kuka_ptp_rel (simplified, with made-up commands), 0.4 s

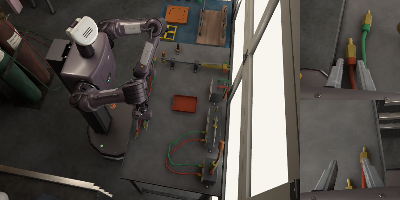R joints 118 -2 -137 122 -73 14 105, 334 -198 62, 3 -60 -80, -100 -4 0, 44. L joints 109 1 -142 125 -70 6 114, 289 234 16, -4 60 -80, 100 6 0, 23. Torso joints 731. Base. Camera 581 -697 1493, -15 43 -89, 98 19 -7

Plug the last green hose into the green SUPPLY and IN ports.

L: PTP_REL {A1 -0.06, A2 0.17, A3 -0.11, A4 -0.01, A5 0.04, A6 -0.15, A7 0.38}
L: GRIP(0.1)
